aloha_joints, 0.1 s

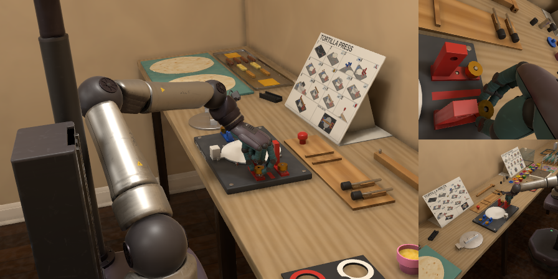R joints -101 54 -67 83 12 65 81, 398 402 52, 1 1 -100, 80 -59 0, 19, tips 14 30 124, 24 64 125, 6 65 125, -10 41 58, -21 40 52. Torso joints 580. Base. Camera -12 -822 682, 20 90 -39, 97 -25 -7
[-1.770, 0.935, -1.170, 1.447, 0.210, 1.135, 1.412, 0.20, 0.014, 0.030, 0.124, 0.024, 0.064, 0.125, 0.006, 0.065, 0.125, -0.010, 0.041, 0.058, -0.021, 0.040, 0.052, 0.580, 0.000, 0.000, 0.000]

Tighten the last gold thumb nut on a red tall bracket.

[-1.726, 0.981, -1.175, 1.363, 0.239, 1.275, 1.516, 0.05, 0.016, 0.044, 0.120, 0.023, 0.058, 0.123, 0.006, 0.058, 0.122, -0.010, 0.041, 0.056, -0.021, 0.040, 0.052, 0.581, 0.000, 0.000, 0.000]
